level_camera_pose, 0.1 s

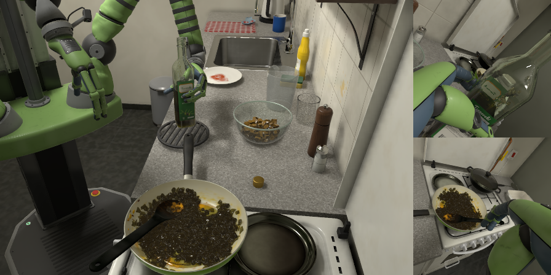R -284 387 739, 0 100 0, 62 0 -78, 118, tips 15 -28 141, 23 110 144, 6 110 144. L -96 494 999, -59 27 -76, -79 0 62, 65, tips 13 -2 147, 23 -81 143, 6 -84 145. Camera 667, 0 55 83, 100 0 0
R429597435500600500562500422118t500500500i500500500m500500500 L476624500441527424421500562065t500500500i500500500m500500500

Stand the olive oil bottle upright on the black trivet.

L475629502440527425422501563051t504471502i499521496m500512497
